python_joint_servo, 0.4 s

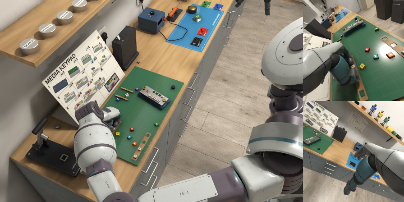R joints 102 132 -47 130 112 -70 12, 327 -561 405, 0 0 -100, 100 -9 0, 119, tips 21 -14 152, 30 130 154, 6 130 155. L joints 103 43 -87 90 106 -60 -51, 739 113 14, 0 5 -100, -1 100 5, 10, tips 25 -37 133, 26 -80 135, 8 -54 93. Torso joints 440. Camera 262 696 1097, 27 -58 -77, -90 -43 1
right.servo_j([1.780, 2.297, -0.818, 2.264, 1.950, -1.227, 0.205])
right.gripper.move(0.119)
right.move_thumb(0.021, -0.014, 0.152)
right.move_index(0.030, 0.130, 0.154)
right.move_middle(0.006, 0.130, 0.155)
left.servo_j([1.806, 0.757, -1.516, 1.574, 1.846, -1.046, -0.888])
left.gripper.move(0.010)
left.move_thumb(0.025, -0.037, 0.133)
left.move_index(0.026, -0.080, 0.135)
left.move_middle(0.008, -0.054, 0.093)
torso.move(0.440)

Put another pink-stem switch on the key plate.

left.gripper.move(0.004)
left.move_thumb(0.024, -0.040, 0.133)
left.move_index(0.027, -0.074, 0.135)
left.move_middle(0.008, -0.054, 0.092)
